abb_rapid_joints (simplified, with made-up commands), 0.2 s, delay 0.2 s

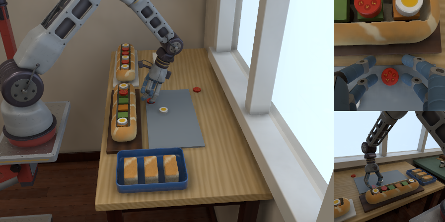R joints -27 42 101 12 59 -71, 686 256 42, -40 0 -92, 0 100 0, 42, tips 18 -30 146, 18 29 146, -18 29 147, -18 -29 146. Torso joints 427. Base. Camera 651 -1032 779, 8 84 -54, 100 -9 0
MoveAbsJ [-26.5,41.7,100.8,12.1,59.3,-71.4], v10, fine, tool0;
g_MoveTo 42.3;
Set_thumb [18.4,-29.5,146.3];
Set_index [18.4,28.8,146.1];
Set_middle [-18.4,29.0,146.5];
Set_ring [-18.4,-29.4,146.2];
Set_torso [427.3];
Set_base [0.0,0.0,0.0];

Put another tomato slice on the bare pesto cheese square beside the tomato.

MoveAbsJ [-26.6,42.8,100.8,12.3,58.2,-71.6], v30, fine, tool0;
g_MoveTo 44.2;
Set_thumb [18.4,-30.2,146.3];
Set_index [18.4,30.5,146.1];
Set_middle [-18.4,30.8,146.5];
Set_ring [-18.4,-30.2,146.2];
